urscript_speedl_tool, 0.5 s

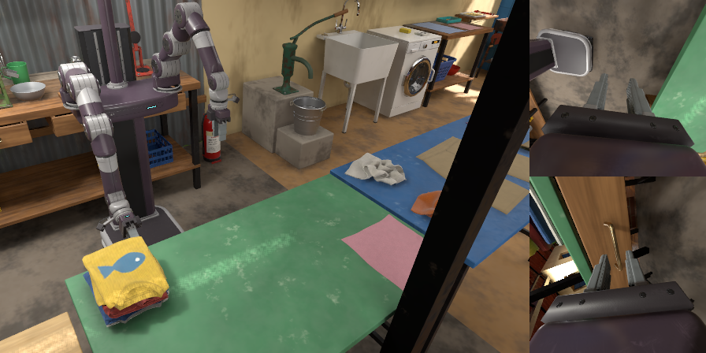R -397 982 1000, 53 43 -73, -25 91 34, 30. L -141 706 1371, 1 100 0, 59 -1 -81, 36. Base. Camera 1709, 3 55 84, 100 -6 0

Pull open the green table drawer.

speedl(in_tool([0.002, -0.004, 0.023, 0.00, 0.02, 0.01]), a=5) # right
rq_move(176) # right
speedl(in_tool([0.000, 0.000, 0.000, 0.00, 0.00, 0.00]), a=5) # left
rq_move(158) # left
set_base([0.000, 0.000, 0.000])
